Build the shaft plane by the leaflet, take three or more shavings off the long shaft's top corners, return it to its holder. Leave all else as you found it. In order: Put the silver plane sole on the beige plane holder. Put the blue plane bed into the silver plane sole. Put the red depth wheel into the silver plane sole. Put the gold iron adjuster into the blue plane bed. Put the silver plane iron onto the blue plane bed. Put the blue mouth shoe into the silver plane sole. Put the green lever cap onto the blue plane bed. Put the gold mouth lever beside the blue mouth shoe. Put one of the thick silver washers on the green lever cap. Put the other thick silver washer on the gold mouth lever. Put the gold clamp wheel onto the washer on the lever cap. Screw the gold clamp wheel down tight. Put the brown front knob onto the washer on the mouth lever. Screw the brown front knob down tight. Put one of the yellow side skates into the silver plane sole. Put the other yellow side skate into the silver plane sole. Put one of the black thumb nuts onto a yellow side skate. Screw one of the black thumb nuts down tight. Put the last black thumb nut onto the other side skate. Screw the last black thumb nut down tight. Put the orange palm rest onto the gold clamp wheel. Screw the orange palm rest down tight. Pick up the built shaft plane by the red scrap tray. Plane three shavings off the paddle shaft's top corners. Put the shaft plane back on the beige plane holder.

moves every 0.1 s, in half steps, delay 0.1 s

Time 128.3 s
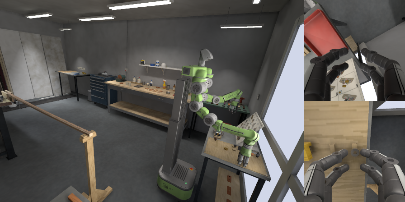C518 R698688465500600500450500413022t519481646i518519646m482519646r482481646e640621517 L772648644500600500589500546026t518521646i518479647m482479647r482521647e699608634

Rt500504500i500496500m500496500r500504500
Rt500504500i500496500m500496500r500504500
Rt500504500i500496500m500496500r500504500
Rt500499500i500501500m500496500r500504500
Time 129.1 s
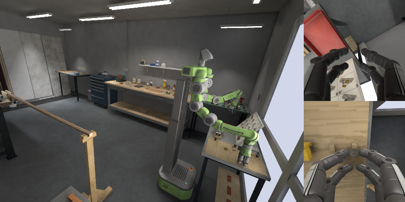C518 R698688466500600500450500413017t519483646i518517646m482510646r482490646e640621517 L772648644500600500589500546026t518521646i518479647m482479647r482521647e699608634

Rm500496500r500505500
Rm500496500
Rt500503499i500496499m500497498r500503498
Rt500507498i500491497m500492496r500508496
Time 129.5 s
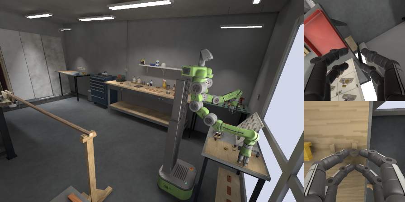C518 R698688466500600500450500413018t519483646i518517646m482507647r482493647e640621517 L772648644500600500589500546026t518521646i518479647m482479647r482521647e699608634

R497498499
R497482499
R499468505
R501460530498510501500
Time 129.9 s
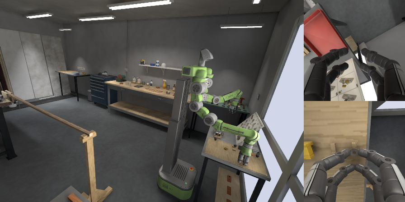C518 R698686465500600500450500413013t519486646i518515646m482506646r482494646e640621517 L772648644500600500589500546026t518521646i518479647m482479647r482521647e699608634

R504462560500522500500
R508472583500530500500
R509484596500534500500
R510490602501536502500
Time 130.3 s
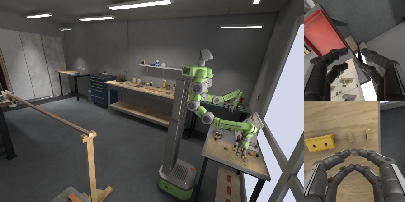C518 R699679480500600499436500424013t519486646i518515646m482506646r482494646e637621523 L772648644500600500589500546026t518521646i518479647m482479647r482521647e699608634

R510492602503538501500
R509492601502538499500
R509492601502536499500
R509492601501536502500
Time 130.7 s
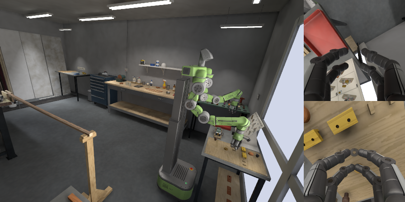C518 R702677502500600499417500445013t519486646i518515646m482506646r482494646e632624533 L772648644499600500589500546026t518521646i518479647m482479647r482521647e700608634

R509490601503538501500
R511490600502538499500
R509490601502538499500
R509492601503538501500
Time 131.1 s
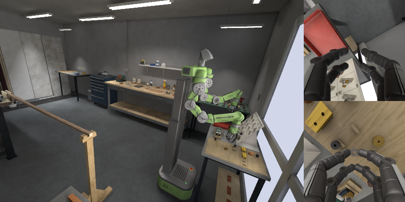C518 R705675525500600499404500470013t519486646i518515646m482506646r482494646e630626539 L772648644500600500589500546026t518521646i518479647m482479647r482521647e700608634

R509492601503536501500
R508490599502536499500
R508490599502538499500
R511490600502538499500
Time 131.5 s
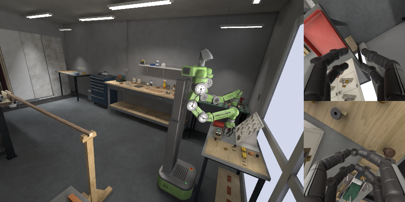C518 R707673547500600499400500498013t519486646i518515646m482506646r482494646e631627543 L773648644500600500589500546026t518521646i518479647m482479647r482521647e700608634

R511490600502538499500
R509488601503538501500
R509488601503536501500
R509490601502536499500
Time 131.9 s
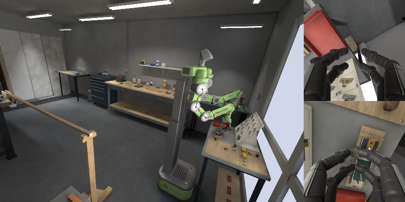C518 R710671570499600500404500527013t519486646i518515646m482506646r482494646e636627549 L772648644500600500589500546026t518521646i518479647m482479647r482521647e700608634

R508492595502536499500
R506500570502528499500
R503510545502518499500
R500508521
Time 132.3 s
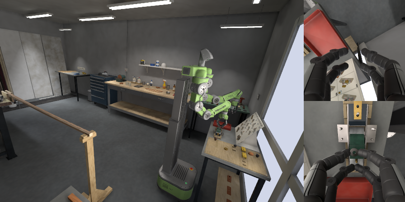C518 R712671588500600500412500548013t519486646i518515646m482506646r482494646e643626557 L773648644500600500589500546026t518521646i518479647m482479647r482521647e699608634

hold
hold
R497500499500500500500
hold
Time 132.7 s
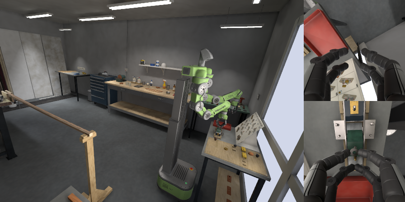C518 R712672589500600500413500550013t519486646i518515646m482506646r482494646e643626558 L772648644500600500589500546026t518521646i518479647m482479647r482521647e699608634

R497498499
R497500499
R496506500
R496512500
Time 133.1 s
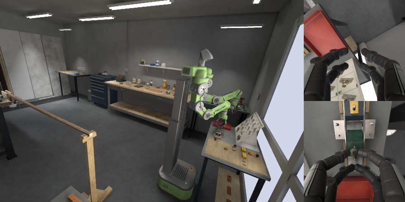C518 R712672590500600500413500550013t519486646i518515646m482506646r482494646e643626558 L773648644499600500589501546026t518521646i518479647m482479647r482521647e699608634

R496512500
R497512499
R497516499
R497520499
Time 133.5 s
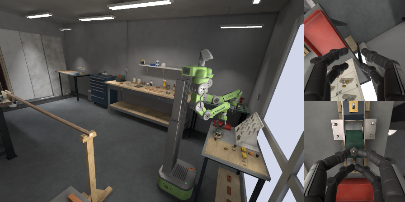C518 R712675590500600500413500550013t519486646i518515646m482506646r482494646e643627558 L772648644500600500589500546026t518521646i518479647m482479647r482521647e699608634

R497514499
hold
hold
hold
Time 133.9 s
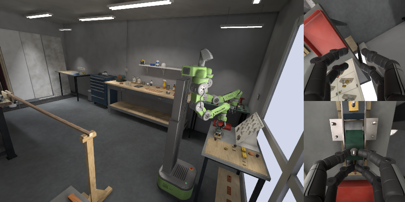C518 R712677590500600500413500550013t519486646i518515646m482506645r482495645e643628558 L772648644500600500589500546026t518521646i518479647m482479647r482521647e699608634

R496490498
R496478498
R497472499
R497474499
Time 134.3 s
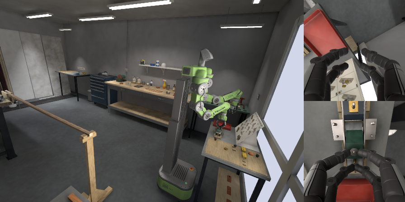C518 R712674590500600500413500550013t519486646i518515646m482506646r482495646e643628558 L773648644499600500589501546026t518521646i518479647m482479647r482521647e700608634

R496482500
hold
hold
hold
R500506500
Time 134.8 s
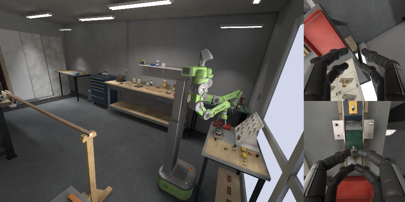C518 R711672590500600500413500550013t519486646i518515646m482506646r482495646e643627558 L772648644500600500589500546026t518521646i518479647m482479647r482521647e699608634

R500512500
R497514499
R496514498
R497516499
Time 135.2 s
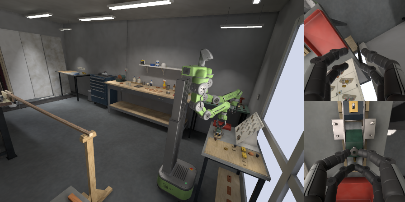C518 R712674590500600500413500550013t519486646i518515646m482506646r482495646e643627558 L773648644500600500589500546026t518521646i518479647m482479647r482521647e699608634

R497520499
R497512499
hold
hold
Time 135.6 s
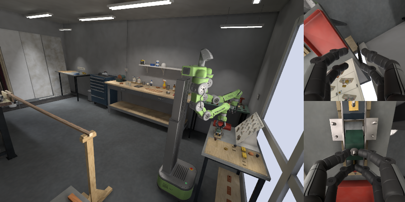C518 R712677590500600500413500550013t519486646i518515646m482506645r482495645e643628558 L772648644500600500589500546026t518521646i518479647m482479647r482521647e699608634

R497490499
R497478499
R497472499
R497474499
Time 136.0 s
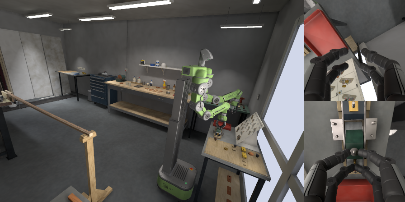C518 R712675590500600500413500550013t519486646i518515646m482506645r482495645e643628558 L773648644499600500589501546026t518521646i518479647m482479647r482521647e700608634

R497484499
hold
hold
R497498499
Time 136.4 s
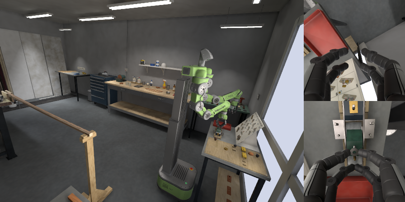C518 R712672590500600500413500550013t519486646i518515646m482506646r482494646e643627558 L772648644500600500589500546026t518521646i518479647m482479647r482521647e699608634

R497500499
R496506500
R496512500
R497512499
R499512498
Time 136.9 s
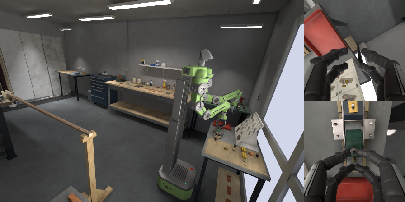C518 R711674590499600500413500550013t519486646i518515646m482506646r482494646e643627558 L772648644500600500589500546026t518521646i518479647m482479647r482521647e699608634

R497516499
R497520499
R497512499
hold
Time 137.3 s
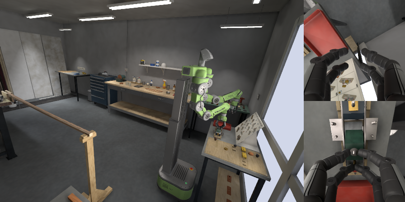C518 R712677590500600500413500550013t519486646i518515646m482506645r482495645e643628558 L772648644500600500589500546026t518521646i518479647m482479647r482521647e699608634

hold
R496490498
R496478498
R497472499
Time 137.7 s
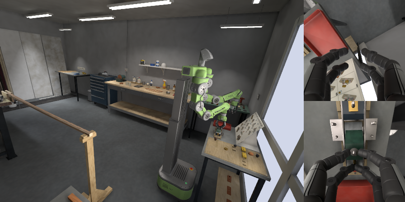C518 R712676590500600500413500550013t519486646i518515646m482505645r482495645e643628558 L772648644499600500589500546026t518521646i518479647m482479647r482521647e699608634

R497474499
R496484500
R497494499
hold
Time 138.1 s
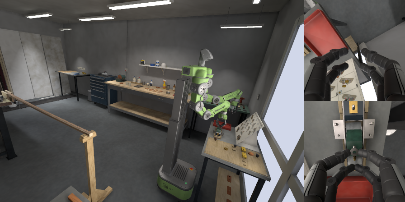C518 R711672590500600500413500550013t519486646i518515646m482506646r482494646e643627558 L772648644500600500589500546026t518521646i518479647m482479647r482521647e699608634

hold
R497506499
R497512499
R497512499
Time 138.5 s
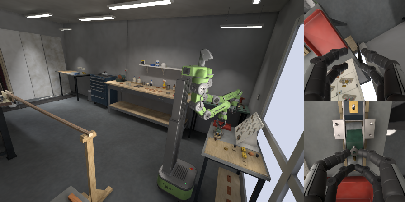C518 R712673590500600500413500550013t519486646i518515646m482506646r482494646e643627558 L773648644500600500589500546026t518521646i518479647m482479647r482521647e699608634

R497510499
R497514499
R497516499
R497510499
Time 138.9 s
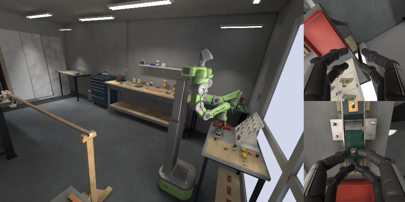C518 R712676590500600500413500550013t519486646i518515646m482506646r482494646e643628558 L772648644500600500589500546026t518521646i518479647m482479647r482521647e699608634

hold
hold
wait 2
Rt500502499i500497499m500496499r500504499
Rt500501500i500499500m500499500r500501500
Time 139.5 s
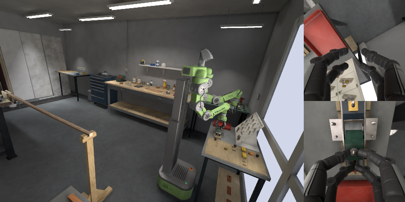C518 R711677590500600500413500550013t519486646i518515646m482506646r482494646e643628558 L772648644500600500589500546026t518521646i518479647m482479647r482521647e699608634

Rt500499500i500501500m500501500r500499500
Rt500498500i500502500m500502500r500498500
Rt500497500i500502500m500503500r500497500
Rt500497500i500503500m500504500r500496500
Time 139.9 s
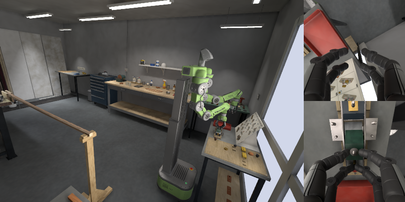C518 R712677590500600500413500550017t519484646i518517646m482507646r482494646e643628558 L772648644500600500589500546026t518521646i518479647m482479647r482521647e699608634

Rt500495500i500505500m500511500r500489500
Rt500497500i500504500m500511500r500488500
Ri500501500
Rm500505501r500494501
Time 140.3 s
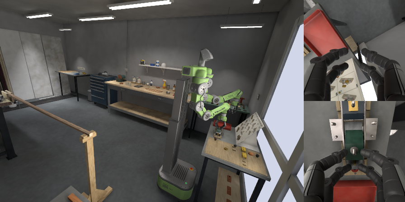C518 R712677590500600500413500550025t519479646i518521646m482517646r482484646e643628558 L772648644500600500589500546026t518521646i518479647m482479647r482521647e699608634

hold
hold
Rm500501500
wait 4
R497498499
R497486499
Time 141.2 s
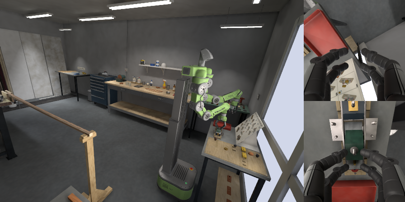C518 R712677590500600500413500550025t519479646i518520646m482520646r482480647e643628558 L772648644500600500589500546026t518521646i518479647m482479647r482521647e699608634

R497468499
R497446499
R497426499
R497418499
